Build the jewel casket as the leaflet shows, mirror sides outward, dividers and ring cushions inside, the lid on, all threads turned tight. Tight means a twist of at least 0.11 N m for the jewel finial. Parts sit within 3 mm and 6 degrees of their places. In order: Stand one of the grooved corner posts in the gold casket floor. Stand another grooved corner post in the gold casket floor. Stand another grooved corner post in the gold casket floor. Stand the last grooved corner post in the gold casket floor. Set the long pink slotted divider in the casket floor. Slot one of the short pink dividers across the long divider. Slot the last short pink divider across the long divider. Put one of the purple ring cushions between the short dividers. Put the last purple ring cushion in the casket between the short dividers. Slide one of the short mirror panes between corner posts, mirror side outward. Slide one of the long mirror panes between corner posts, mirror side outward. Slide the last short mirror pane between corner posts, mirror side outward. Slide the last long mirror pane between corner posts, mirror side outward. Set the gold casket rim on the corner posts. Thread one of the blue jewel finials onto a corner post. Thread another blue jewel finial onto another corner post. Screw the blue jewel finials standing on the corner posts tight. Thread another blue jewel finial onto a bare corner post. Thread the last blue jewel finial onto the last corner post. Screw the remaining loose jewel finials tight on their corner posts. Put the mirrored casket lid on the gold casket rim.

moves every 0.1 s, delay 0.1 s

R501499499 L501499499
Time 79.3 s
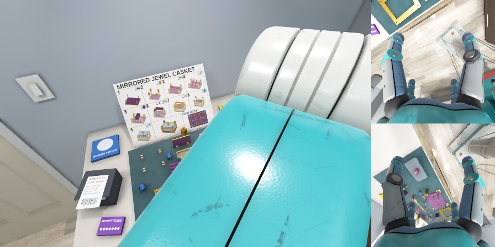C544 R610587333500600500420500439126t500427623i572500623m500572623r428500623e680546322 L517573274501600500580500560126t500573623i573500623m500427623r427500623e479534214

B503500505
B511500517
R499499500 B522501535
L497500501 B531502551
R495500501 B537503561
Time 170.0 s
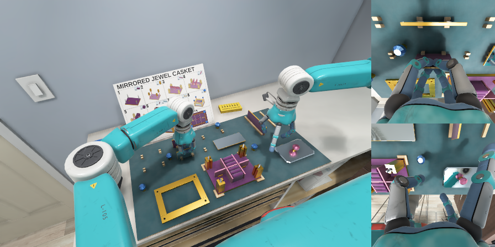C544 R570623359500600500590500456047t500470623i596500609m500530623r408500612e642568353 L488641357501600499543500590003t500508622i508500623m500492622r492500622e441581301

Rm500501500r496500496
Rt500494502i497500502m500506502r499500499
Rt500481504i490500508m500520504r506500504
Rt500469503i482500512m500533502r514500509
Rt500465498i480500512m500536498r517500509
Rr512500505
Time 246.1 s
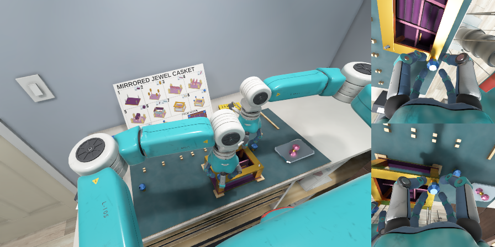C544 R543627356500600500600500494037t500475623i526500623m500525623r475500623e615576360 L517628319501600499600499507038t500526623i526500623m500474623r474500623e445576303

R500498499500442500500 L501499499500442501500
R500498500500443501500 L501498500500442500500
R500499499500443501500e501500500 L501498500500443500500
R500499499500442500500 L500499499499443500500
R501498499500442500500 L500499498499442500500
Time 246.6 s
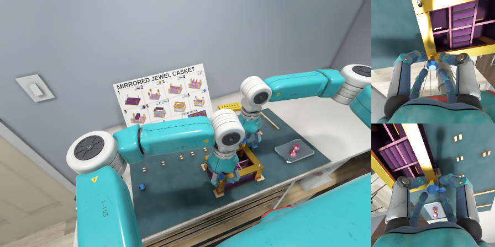C544 R543627356500600500553500585037t500475623i526500623m500525623r475500623e614577360 L517628319501600499542500591038t500526623i526500623m500474623r474500623e445574303

R501499499500443501500 L500499499500442500500
R500499499500443501500m500499500 L501498500500442501500m500501500r501500500
R500498499500442500500t500504500i496500500m500495500r504500500 L500498499500443501500t500496500i496500500m500505500r505500500
R500498499500442500500 L500499499500443500500e501492499
R500498499500442500500t500504500m500495500r505500500 L500499499500442500500t500496500m500505500r505500500
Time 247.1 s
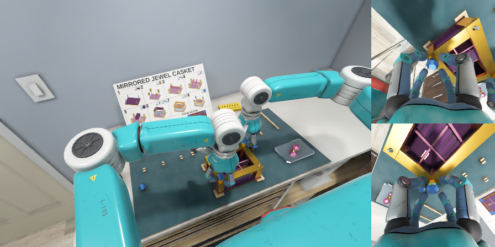C544 R543627355500600499451501587034t500476623i525500623m500523623r476500623e614579360 L517628319501600499441501581034t500524623i524500623m500477623r476500623e445571303

R501499499500443500500t500504500i496500500m500495500r505500500 L500498499499442500500t500496500i496500500m500505500r505500500
R500499500500458501500t500504500i496500500m500495500r505500500 L500498499500457500500t500496500i496500500m500505500r505500500
R500499499500480500500t500504500i496500500m500495500r505500500 L501499500500481500500t500496500i496500500m500505500r505500500
Rt500499500i496500500m500494500r505500500 Lt500496500i496500500m500505500r505500500
Rt500499500i496500501m500496500r500500499 L500499499500500500500t500501500i496500500m500501500r506500500
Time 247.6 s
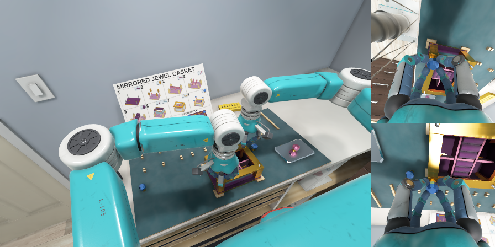C544 R543627356501600500406501534023t500481623i519500623m500517624r482500624e614580360 L517628319501600499403502523023t500518623i519500623m500483624r483500624e446569303

Ri496500500m500499499r499500499 Lt500496498i495500498m500506497r506500497
Ri497500500 Lt500490495i487500493m500515492r514500492
Rt500507498i491500496m500488495r512500496 Lt500486493i481500489m500521488r520500488
R501499500500506500500t500511495i486500492m500482491r518500492 L500499499500505500500t500489495i485500492m500517491r516500491
R501498500500526500500m500483492r517500493 L500498499500526500500
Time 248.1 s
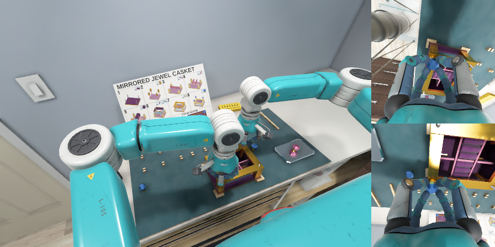C544 R543627355501600500406501535021t500481623i516500623m500515623r482500623e614580360 L517628319501600499403502523020t500517622i517500622m500484623r484500623e445569303

R501498499500546500500t500511495i485500492m500482491r517500492 L500498499500546500500
R501498499501556500500t500512494i483500490m500480489r519500490e502495500 L500498499501555500500t500489495i484500492m500518491r517500491
R501498499500557500500t500513493i481500489m500478487r521500488 L500498499501557500500t500488494i483500491m500519489r519500489
R500498498500557500500t500515492i479500487m500476485r523500487 L500498499500558500500t500487493i481500490m500521488r520500488
R500498499500558500500i479500488 L500498500500558500500t500486493i479500489m500522487r522500487
